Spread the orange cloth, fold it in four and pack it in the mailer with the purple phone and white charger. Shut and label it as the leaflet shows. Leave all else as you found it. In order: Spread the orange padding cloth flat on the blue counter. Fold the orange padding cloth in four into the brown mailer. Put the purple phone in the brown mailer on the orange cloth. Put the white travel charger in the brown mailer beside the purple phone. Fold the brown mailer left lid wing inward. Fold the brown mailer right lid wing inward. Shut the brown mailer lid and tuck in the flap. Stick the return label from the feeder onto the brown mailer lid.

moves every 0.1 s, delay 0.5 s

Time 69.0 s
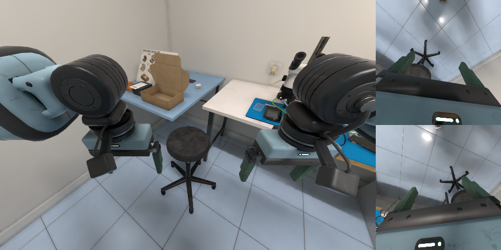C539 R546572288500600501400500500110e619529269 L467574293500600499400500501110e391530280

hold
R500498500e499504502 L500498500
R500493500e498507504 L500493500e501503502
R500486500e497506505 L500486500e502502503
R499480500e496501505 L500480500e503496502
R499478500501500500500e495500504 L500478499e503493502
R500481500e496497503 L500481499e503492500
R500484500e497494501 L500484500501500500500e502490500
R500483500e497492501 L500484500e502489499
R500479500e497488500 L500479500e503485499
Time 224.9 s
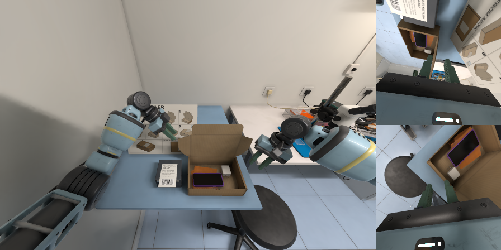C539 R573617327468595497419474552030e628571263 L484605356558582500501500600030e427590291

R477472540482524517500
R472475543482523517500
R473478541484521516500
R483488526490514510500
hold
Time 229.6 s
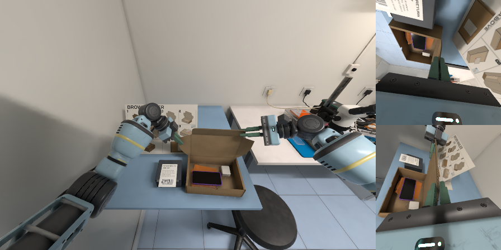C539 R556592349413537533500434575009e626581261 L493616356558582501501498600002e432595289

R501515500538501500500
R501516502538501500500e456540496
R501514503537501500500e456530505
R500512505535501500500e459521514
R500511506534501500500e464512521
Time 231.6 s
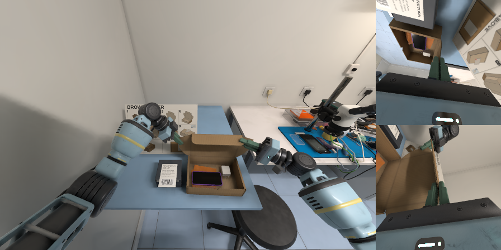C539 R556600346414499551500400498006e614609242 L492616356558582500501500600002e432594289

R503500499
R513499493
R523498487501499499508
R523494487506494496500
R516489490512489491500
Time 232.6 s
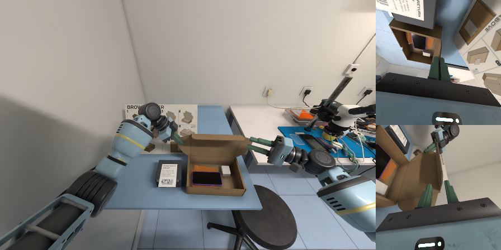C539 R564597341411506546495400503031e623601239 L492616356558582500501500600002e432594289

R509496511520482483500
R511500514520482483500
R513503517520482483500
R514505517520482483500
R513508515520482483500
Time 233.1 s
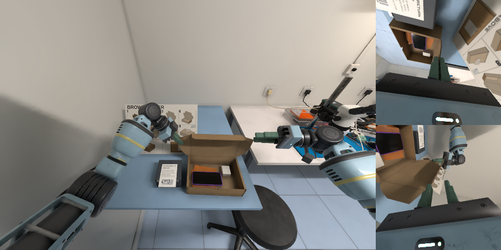C539 R567590341405522520471412462031e622594253 L492616356558582499501500600002e432594289

R511512513520482483500
R510514511520482483500
R509518508520482483500
R507520506521481483500
R506523505521481483500
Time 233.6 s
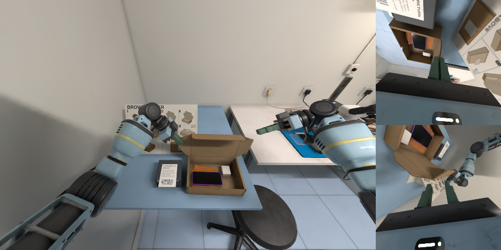C539 R574591349412548501468444424031e615583273 L492616356558582499501500600002e432594289

R505521504519483485500e505500496
R503513502511490491500
R501504501
R500500500501500499500
R500500500
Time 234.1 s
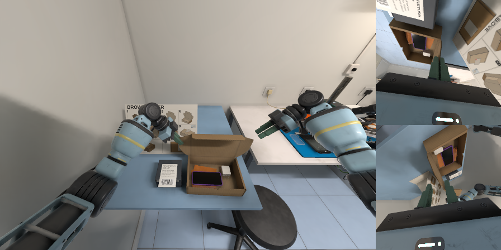C539 R579600354433574497488485402031e611575281 L492616356558582499501500600002e432594289

hold
R499501500
R495507499500501501500
R490514498500502500500
R488517498500502500500
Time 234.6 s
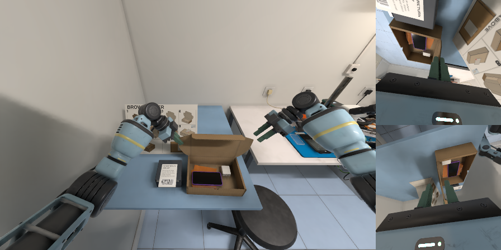C539 R580604355443582500500500400031e612575280 L492616356558582499501500600002e432594289

R488518498
R489517498500501500500
R489516498500502500500
R493510499
hold
hold
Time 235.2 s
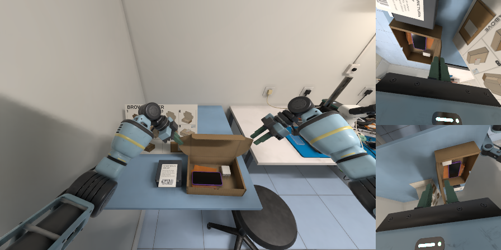C539 R577609354443582501498500400031e612579278 L492616356558582499501500600002e432594289

R500500500500500500493
hold
R500500500500500500493
hold
R500500500500500500493
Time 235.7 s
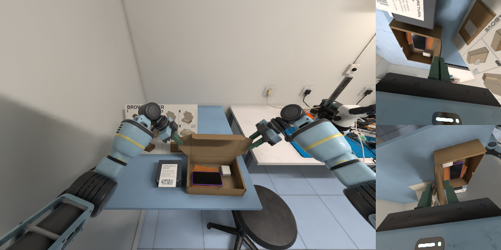C539 R573616354443582503496500400031e611582277 L492616356558582499501500600002e432594289

hold
R500500500500500500496
hold
R500500500500500500497
hold
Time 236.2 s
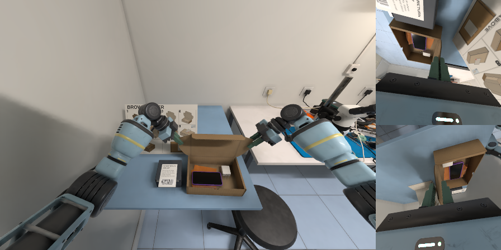C539 R573616354443582503496500400011e611582277 L492616356558582499501500600002e432594289

hold
R499500497499507500500 L501500498500493500500
R498500494499515500500 L502500497500485500500
R498500492499518500500 L502500496501482500500
R498500492499518500500 L503500496501482500500
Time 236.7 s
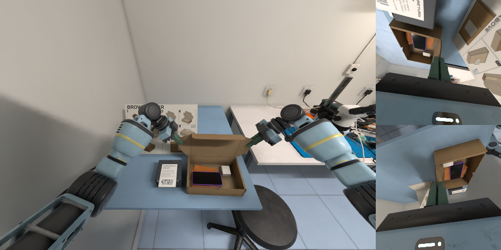C539 R573616354443582503495501400003e611582277 L492616356558582499501500600002e432594289

R497500493500518500500 L503500496501482500500
R496501493500518500500 L504501495502482500500
R496501493500518501500 L504501493502482500500
R495501492500518501500e512500483 L505501492502482500500
R495501492500518501500 L505502493502483500500
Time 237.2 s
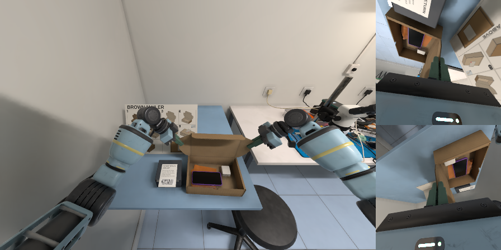C539 R572616352445582515474501403002e616585271 L493616354556582511480501598002e430599285

R495502492501518501500 L506502493503483500500
R494502493501517501500 L506503492503483499500
R494502493501517501500 L506503492503483499500
R494503493502517502500 L507503492503483499500
R493503493502517502500 L507504492504484499500
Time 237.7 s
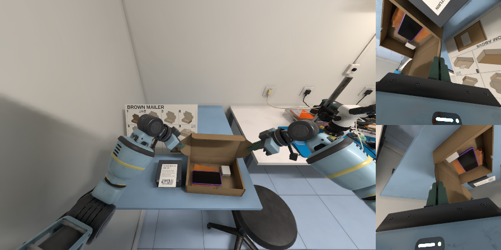C539 R571616348453581535443503418002e623587260 L494616351550581531449499586002e430607278

R493504492502517502500 L507504492504484499500
R493504492502517503500 L507505492505484498500
R493505493503517503500 L508506493505484498500
R493506493504517504500 L508506493506484498500
R493506493504516504500 L508507492506485498500
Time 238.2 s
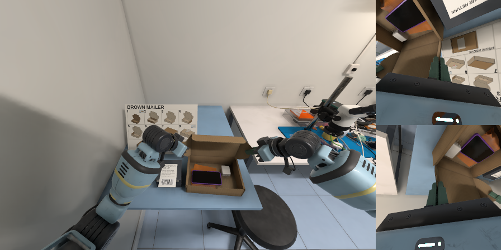C539 R568616344467578553420506441002e627589252 L496617347538578550423496564002e434614270

R492507493505515504500 L508508492507485497500
R492508493506515505500 L508509492507486497500
R492508493506514506500 L508510492508487497500
R491509493507513506500 L508511492508488496500
R491510493508513506500 L508512491509489496500
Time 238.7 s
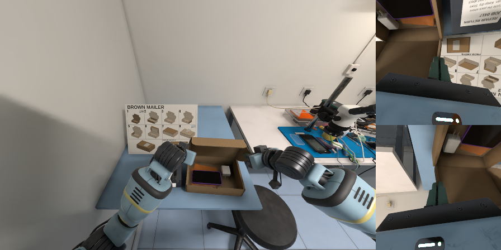C539 R565618340484570569405507471003e624596247 L499618343523571567407495536002e441620261

R492511492510511506500 L507513491511490497500
R493513491511508506500 L506514490512492497500
R494513491513505505500e488514473 L505515490512494497500
R495514491514503504500e490511471 L504516491514496498500
R497515491515501502500e492508469 L503517491515499500500
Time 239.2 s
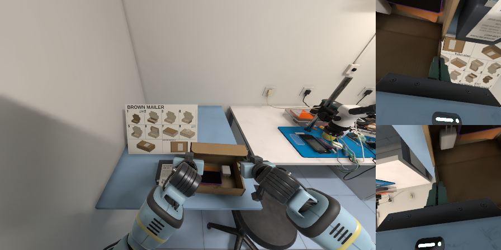C539 R562621337500558581400504497003e616608241 L501621340509559581401499511002e447625249

R498516491516498500500 L501518492515501502500
R499517492517496498500 L500519492516503503500
R499516492515496498500 L500517494515503504500
R498510494509497499500 L501512496509502503500
R497505497
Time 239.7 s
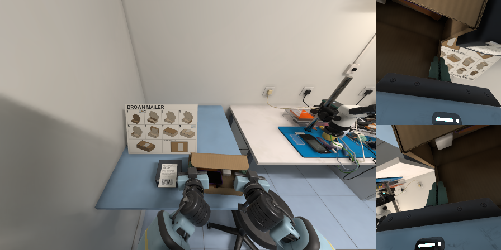C539 R560627332512532594401495514003e606619226 L503627334499532595400508496003e447629236

hold
hold
R497501499499497500510
R497501499499497500507
hold
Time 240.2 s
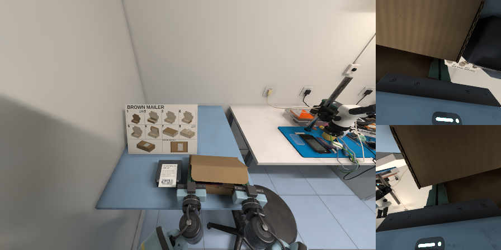C539 R560634329510508599401496510003e601622213 L503634331502508600400506501002e439631232

R499501500500499501500
R499501500500499501507
hold
hold
R500501500
R500500490
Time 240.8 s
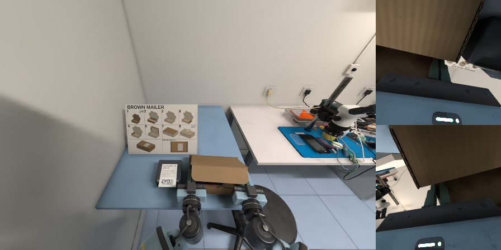C539 R560634328508509599400497508009e601622213 L503634331502508600400506502002e439631232

R499497473
R499494463499500499500e510490473
R503494463498499498500e516486475
R512498474493495495500e530476486
R523503488486489489500e551461505
